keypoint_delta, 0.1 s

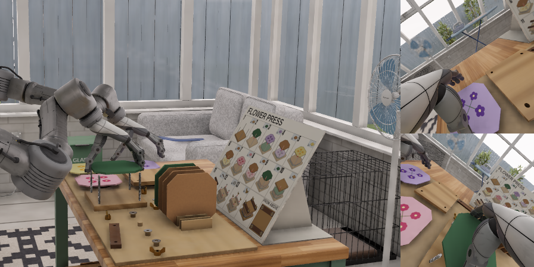R -225 426 1685, 0 100 0, 94 0 34, 104, tips 7 -22 126, 25 121 129, 7 119 131, -11 121 127. L -192 480 2025, 5 100 -7, -94 2 -35, 104, tips 6 31 123, 25 -132 122, 7 -132 122, -11 -133 118. Base. Camera 526, 1 19 98, 100 -3 0

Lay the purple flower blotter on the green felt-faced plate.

R500516499500501501500499502t497496497i500495502m500499500r500497501 L501516498501501501501500501t500499500i500500500m500501500r500499500 B500500500
